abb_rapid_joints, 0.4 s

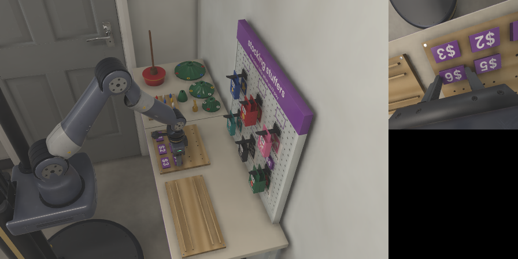R joints -12 52 87 0 41 13, 518 99 23, 0 0 -100, 2 100 0, 55. Torso joints 527. Base. Camera 336 -869 1177, 18 68 -71, 97 -26 0
MoveAbsJ [-12.2,51.8,86.9,0.0,41.3,13.2], vmax, fine, tool0;
g_MoveTo 54.7;
Set_torso [527.1];
Set_base [0.0,0.0,0.0];

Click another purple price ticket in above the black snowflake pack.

MoveAbsJ [-11.7,44.5,91.5,-0.1,36.4,12.3], vmax, fine, tool0;
g_MoveTo 45.1;
Set_base [0.1,0.0,0.0];
